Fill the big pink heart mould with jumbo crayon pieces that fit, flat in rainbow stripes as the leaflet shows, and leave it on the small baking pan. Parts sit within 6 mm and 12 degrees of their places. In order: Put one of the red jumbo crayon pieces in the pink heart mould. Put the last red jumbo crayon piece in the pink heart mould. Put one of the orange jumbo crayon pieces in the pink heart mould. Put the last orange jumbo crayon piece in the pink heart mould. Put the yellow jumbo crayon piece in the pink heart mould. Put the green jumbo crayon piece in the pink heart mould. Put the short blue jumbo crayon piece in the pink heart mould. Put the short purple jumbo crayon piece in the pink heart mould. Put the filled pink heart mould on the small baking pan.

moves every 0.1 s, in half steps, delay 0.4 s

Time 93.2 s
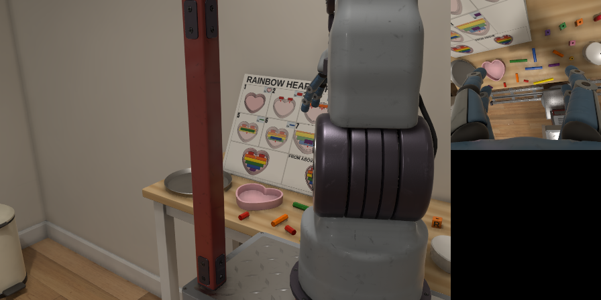C520 R560571497501599516565512425126t518426647i518574647m482574647r482426647e546454411

hold
B500502500
B500506500
B500513500
B500520500
B500527500
B500533500
B500539500
B501545500
B501550500
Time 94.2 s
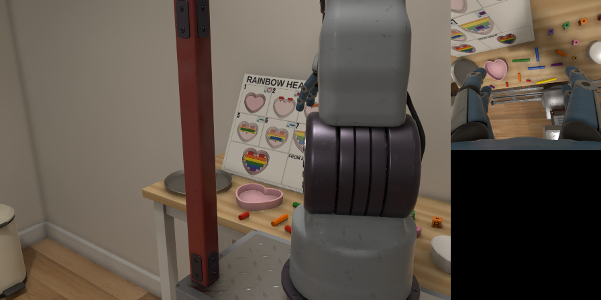C520 R555571501501599517565512425126t518426647i518574647m482574647r482426647e540454416

B500555500
B500560500
B501564500
B500567500
B500570500
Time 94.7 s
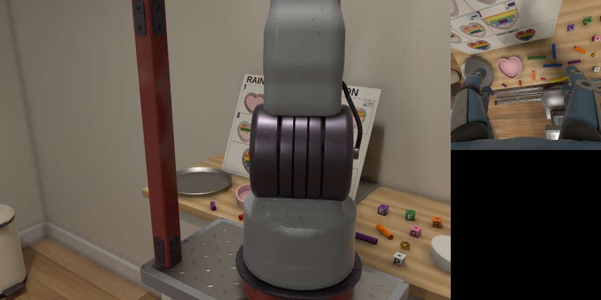C520 R538571515501599516565512425126t518426647i518574647m482574647r482426647e522454431

B501573499
B501576499
B500577500
B500578500
B500578500
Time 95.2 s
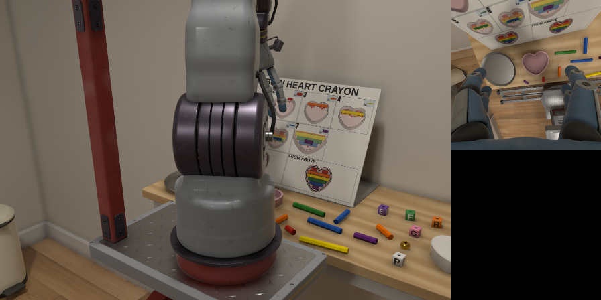C520 R514571534501599517566512425126t518426647i518574647m482574647r482426647e501454448

B500578500
B501576500
B501575500
B500573500
B500570500
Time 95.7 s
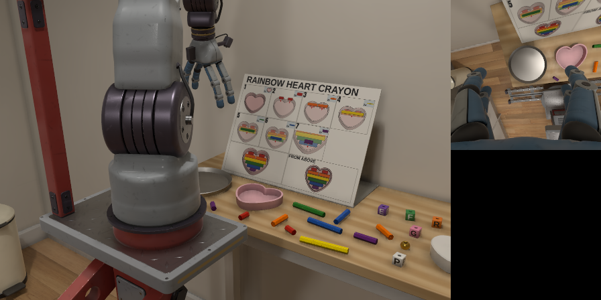C520 R481571561501599516565512425126t518426647i518574647m482574647r482426647e464454478

B500567500
B500563500
B501559500
B501554500
B500549500
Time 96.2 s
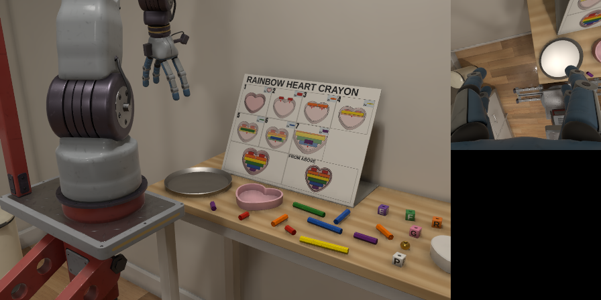C520 R454571583501599516565512425126t518426647i518574647m482574647r482426647e440454497

B500544500
B500538499
B500532500
B500525500
B500519500
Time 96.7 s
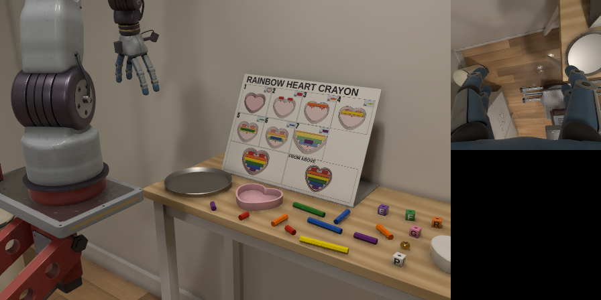C520 R431571601501599516565512425126t518426647i518574647m482574647r482426647e417454515

B500512500
hold
hold
hold
hold
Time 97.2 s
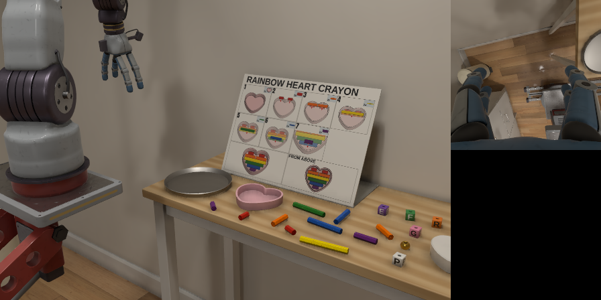C520 R419571612501599516565512425126t518426647i518574647m482574647r482426647e405454526

hold
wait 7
R521504499501502496500t500503500i500497500m500497500r500503500
R544508496503502494500t500506500i500494500m500494500r500506500
R574512492504502490500t500509500i500491500m500491500r500509500
R592516487507504487500t500510500i500490500m500490500r500510500
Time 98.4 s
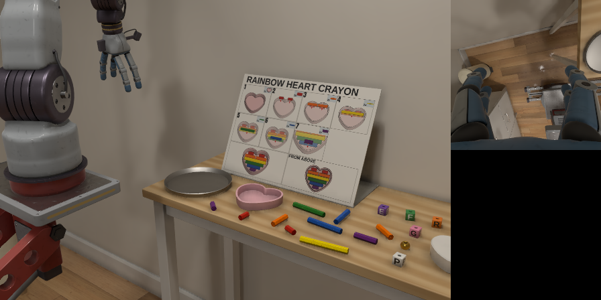C520 R418571612501599516565512425126t518426647i518574647m482574647r482426647e404454526

R600518482507504484500t500509500i500489500m500489500r500511500
R602516477506504486500t500507500i500489500m500489500r500511500
R600516473506504486500t500506500i500489500m500489500r500511500
R602516469506504486500t500505500i500489500m500489500r500511500
R599516463506502483500t500506500i500489499m500489499r500511499
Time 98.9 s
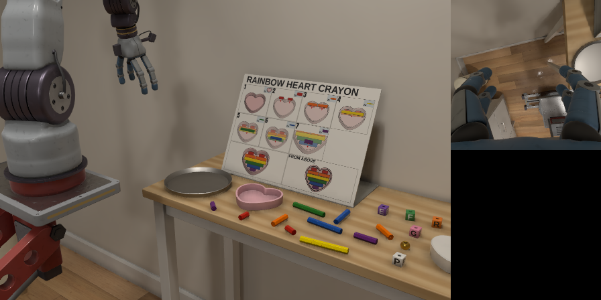C520 R435574610509598520564510424109t518437647i518562647m482562647r482437647e408454526

R598514459504502484500t500507499i500489494m500489494r500511494
R593514455504502484500t500508500i500489490m500489490r500511490
R592514451504502484500t500509499i500490487m500490487r500511487
R591514446504502484500t500509495i500490489m500490489r500510489
R588514441503500486500t500509491i500490493m500490493r500510493
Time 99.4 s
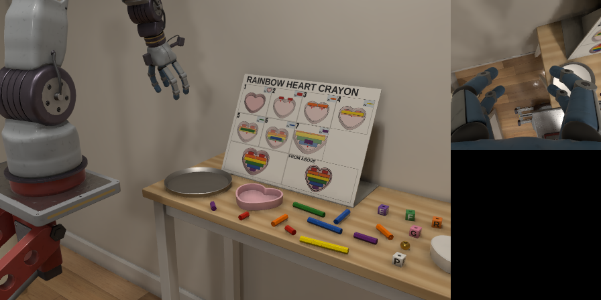C520 R461578603521594525563506423083t518447647i518546646m482546646r482454646e415455525

R584514436503500486500t500509488i500490497m500490497r500510497
R581512431503500486500t500509489i500494499m500494499r500506499
R578512428503498486500t500510493i500494500m500494500r500506500
R574512424504498487500t500508497i500495500m500495500r500505500
R568512418503498489500t500507499i500495500m500495500r500505500
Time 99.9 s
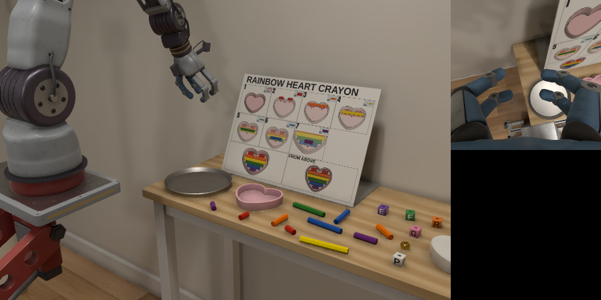C520 R487582588534590528563501423048t518463638i518527631m482527631r482473631e423455522

R565510412503498489500t500505500
R558510408503496489500t500506500
R551510404506496489500t500505500
R543512401506496489500t500501499i500497499m500497499r500502499
R534514398504496490500t500504497i500492496m500492496r500508496
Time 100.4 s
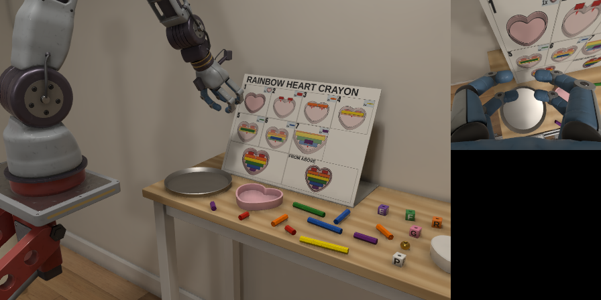C520 R505586568543585532564496424028t518476631i518520631m482520631r482480631e432456516

R523514395506494492500t500500499i500499500m500499500r500500499
R510512394508494492500t500501501i500502501m500502501r500498501
R497510393511494492500t500500501
R485510397514494492500
R477506409516496493500
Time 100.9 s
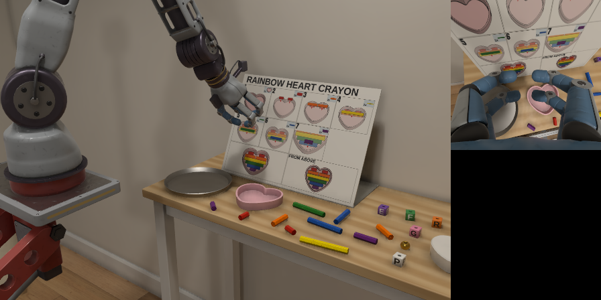C520 R515589543548579538568494426018t518481629i518515629m482515629r482485628e439457506

R475504426514496494500i500501500
R477500446510498496500
R482500465507498499500
R489500483504498499500
hold
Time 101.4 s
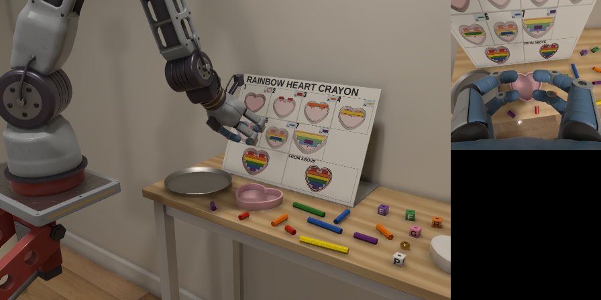C520 R512591519551570550571499429022t518481630i518519631m482518631r482481631e444459490

R500500500
hold
R500502500
R501516496
R504536490
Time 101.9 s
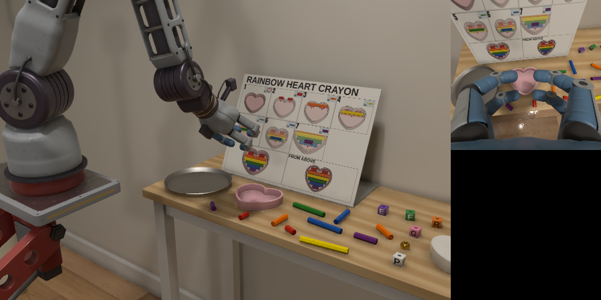C520 R509590514551568553572500430022t518481630i518519631m482518631r482481631e444459486

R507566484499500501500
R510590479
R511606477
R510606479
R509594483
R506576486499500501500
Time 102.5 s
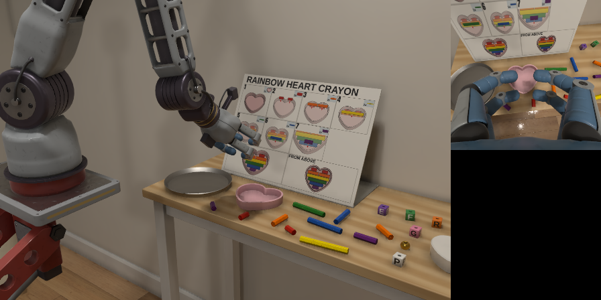C520 R510600512551568552572500430022t518481630i518519631m482518631r482481631e458467482

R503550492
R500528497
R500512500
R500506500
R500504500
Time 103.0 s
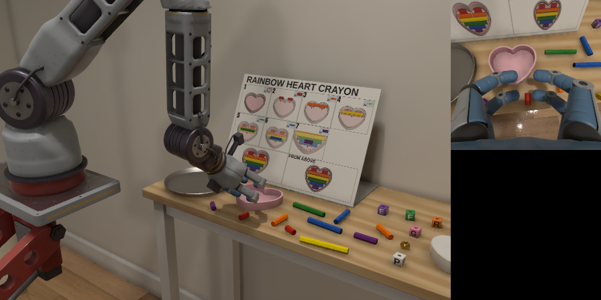C520 R512624507550569552572501430022t518481630i518519631m482518631r482481631e478487475

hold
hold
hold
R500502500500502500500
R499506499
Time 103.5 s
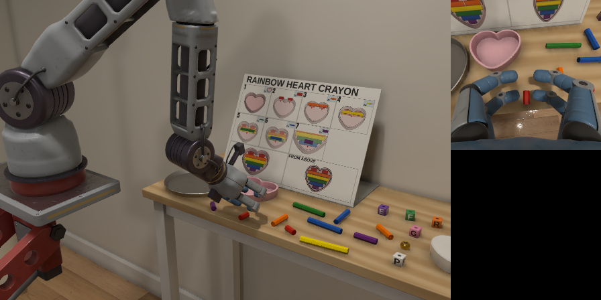C520 R512626507550569552572500430022t518481630i518519631m482518631r482481631e480488475

R497510497
R497510497500502500500
R499510499
R500510500
R501512499
R500512500
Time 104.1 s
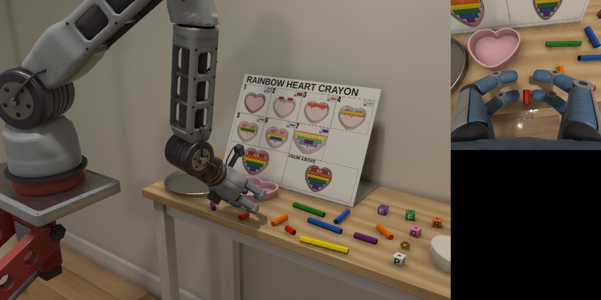C520 R512628507551569552571500430022t518481630i518519631m482518631r482481631e480490474

R500512500
R500510500
R500510500
R500510500
R500510500
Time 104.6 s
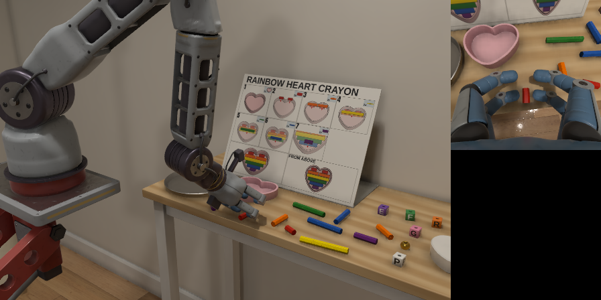C520 R512631506551569551570500429022t518481630i518519631m482518631r482481631e483493473

hold
R500500500
R499500501m500501500
hold
hold
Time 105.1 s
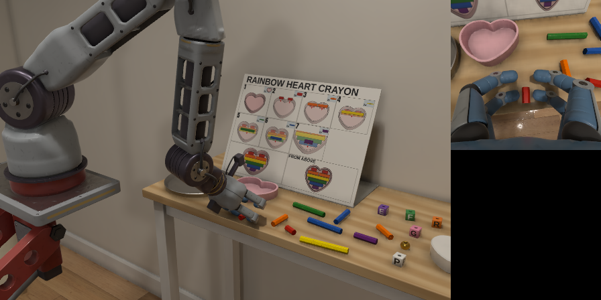C520 R512633506551569551570500429022t518481630i518519631m482518630r482481630e484495473

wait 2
Rt500501500i500499500
Rt500504500i500496500m500496500r500504500
Rt500505500i500495500m500495500r500505500
Ri500495500
Rt500503500i500495500m500495500r500505500
Rt500503500i500495500m500495500r500505500
Ri500495500m500495500r500505500
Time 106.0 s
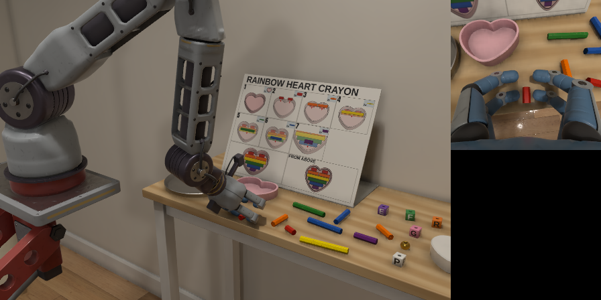C520 R512633506551569551570500429018t518483630i518517631m482518630r482483631e484495473

Rt500503500i500495500m500501500r500499500
Rt500503500i500495500
Rt500504500i500495500m500501499r500499499
Rt500504501
Rt500504500
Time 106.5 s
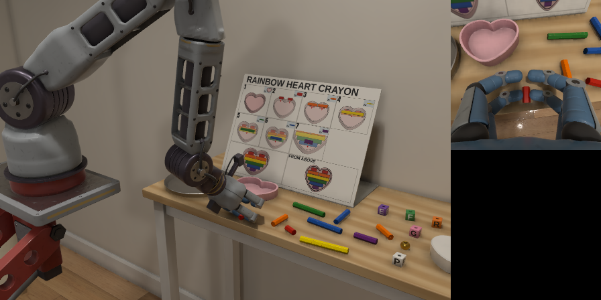C520 R512633506551569551570500429005t518489630i518509631m482513631r482487631e484495473

Rt500504500
Rt500500499i500496498m500497499r500503499
Rt500500498i500496497
R500496500t500501498i500494497m500496499r500504499
R500488500
R500476500i500496498
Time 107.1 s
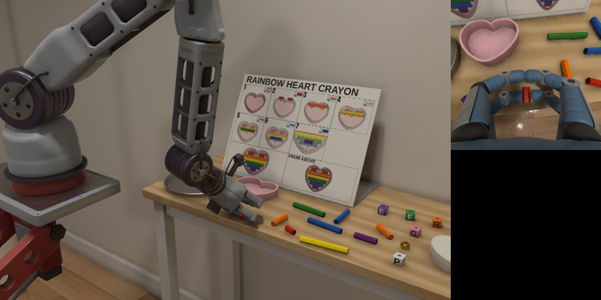C520 R512633506551569551570500429000t518493631i518506631m482514630r482487630e484495473

R499468499
R500472500
R500486500
Rt500502499i500497498
hold
Rt500501499
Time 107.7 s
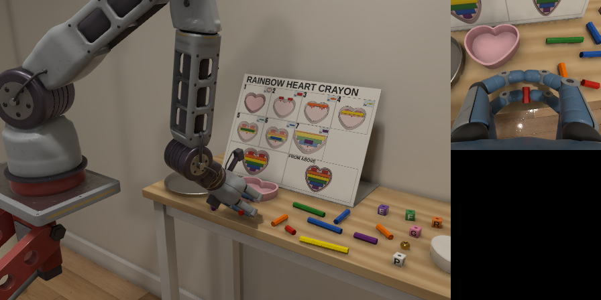C520 R512628506551569551570500429000t518492631i518504631m482513631r482487631e480489474

R501494501500502500500
R501484504499506501500
R504470513496516504500
R507456518494526506500
R510456524493532507500
R511464525494536508500
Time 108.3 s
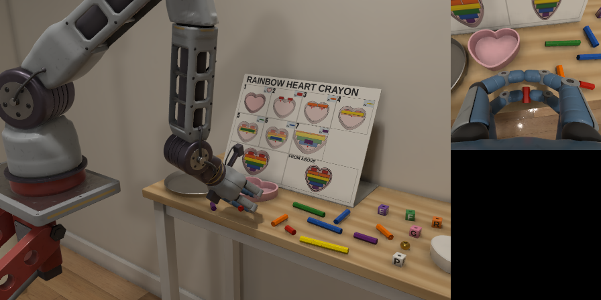C520 R512626507552569551570500428000t518492630i518504631m482513631r482487631e479487475

R513474527496538507500
R511478525496538507500i500498498
R511484525496538507500
R513488527497538506500
R511494528497538503500
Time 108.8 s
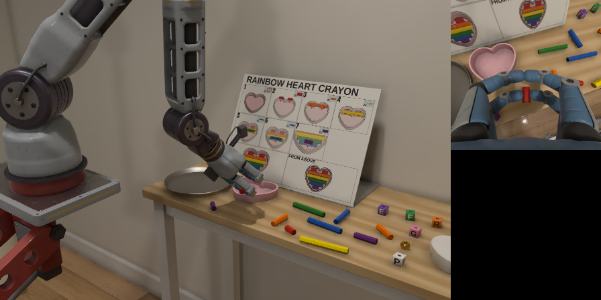C520 R515617511558574534550500413000t518492630i518504631m482513631r482487631e469475492

R510496527499538501500
R508498525499538501500
R510500524500540500500
R508502525499540499500
R508502525499540499500
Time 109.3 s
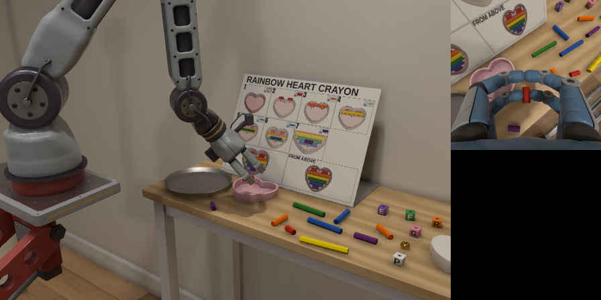C520 R517614517562577514521500402000t518492630i518505630m482513631r482487631e464472506

R508504525499538496500
R508506525499538496500
R507510527497538494500
R507512527497538492500
R507518527496538490500
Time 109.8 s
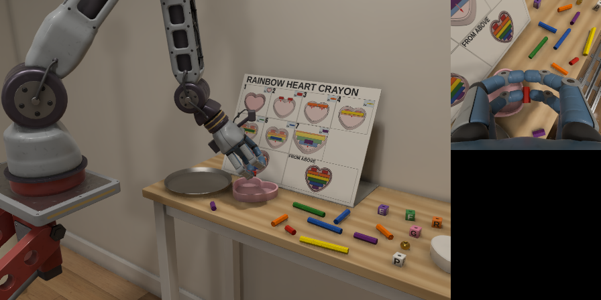C520 R520614523563577489484500401000t518492630i518505630m482513631r482487631e461474523

R506522525494538492500
R504528524496536493500
R503534520496530493500
R503530514496520496500
R503520508497512497500
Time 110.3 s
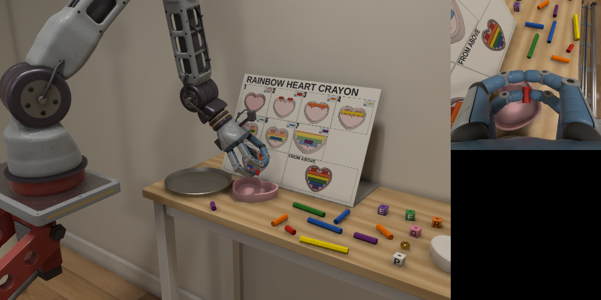C520 R521617529560573467452500412000t518492630i518505630m482513631r482487631e462481537

R501510501
R500510500t500501499
hold
R500502500
hold
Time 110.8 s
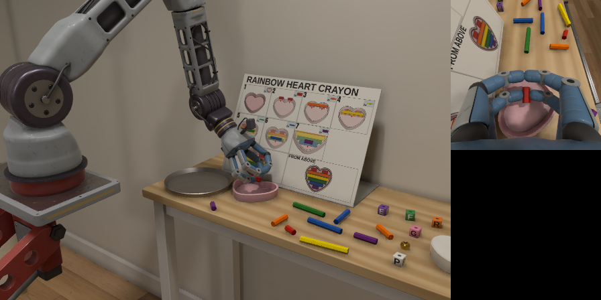C520 R522623533555569453436500423000t518492630i518505630m482513631r482487631e465490545

hold
R500492503
R499482510500498500500
R496476527500496500500
R493478544500492500500
R493496549500492500500
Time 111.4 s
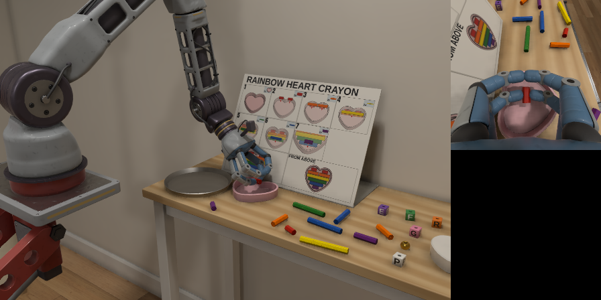C520 R522624533555569453436500423000t518492630i518505630m482513631r482487631e466490546

R496514541500494500500
R497522525500496500500
R499516510
R500510503
R501508501
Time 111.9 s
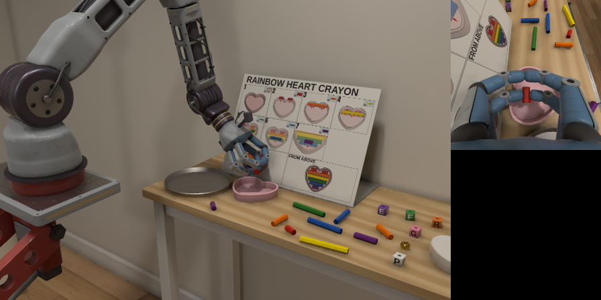C520 R521621542558569456440500420000t518492630i518505630m482513631r482487631e461489549

R500506500
hold
hold
hold
R500496500503500503500
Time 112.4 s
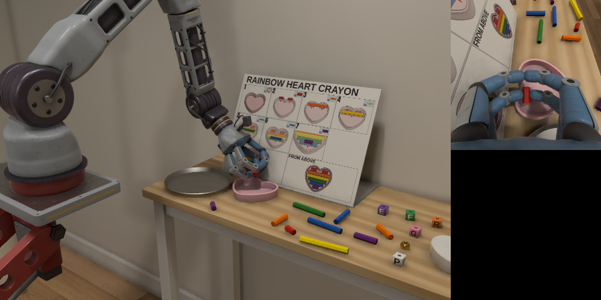C520 R520624544558569457441500420000t518492630i518505630m482513631r482487631e462491551

R500494500504500507500
R501494499511502514500
R503496500516504521500
R506492500517508523500
R504492504516510518500
R503490503504510504500
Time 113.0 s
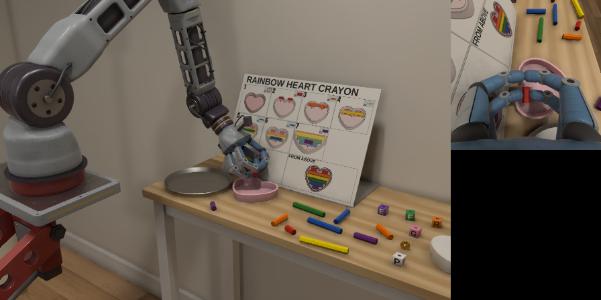C520 R520624544557571458441500419000t518492630i518505630m482513631r482487631e462490550

R501488504492508489500
R499492504482508482500
R497496503479506479500
R497506503483504483500
R500510503492502489500
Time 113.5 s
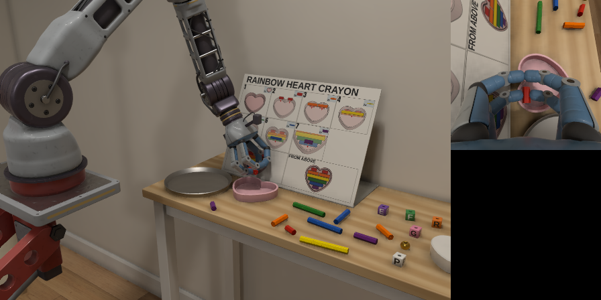C520 R521623544543582463435500424000t518492630i518505630m482513631r482487631e462485543

R501514501497500494500
R500512500
R499510499
R500508500
hold
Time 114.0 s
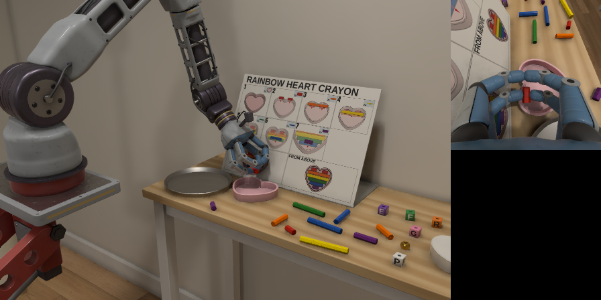C520 R521622545553569451432500427000t518492630i518505630m482513631r482487631e461491551

hold
Rr500503498
hold
hold
R500506503499502501500
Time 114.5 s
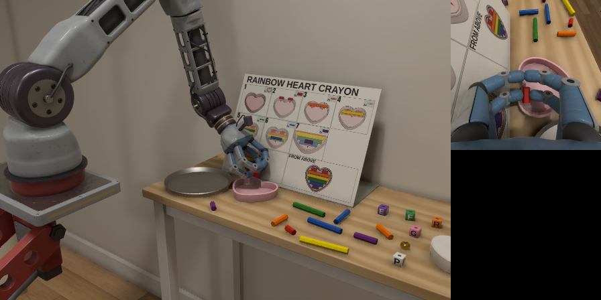C520 R521625545554569451432500426000t518492630i518505630m482513631r482488631e462493552

R500512503
R501514501500502500500
R500512500
hold
hold
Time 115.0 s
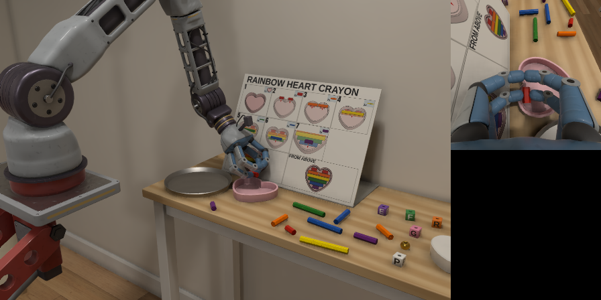C520 R521625545553569450432500427000t518492630i518505630m482513631r482488630e463494553

Rm500497498
hold
R500500500500500500500
hold
hold
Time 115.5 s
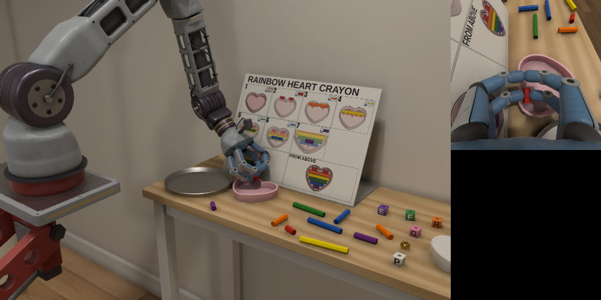C520 R521627545553569451432501427000t518492630i518505630m482513631r482489630e463494553

Rr500502499
R500500500500500500500
hold
hold
Ri500497499
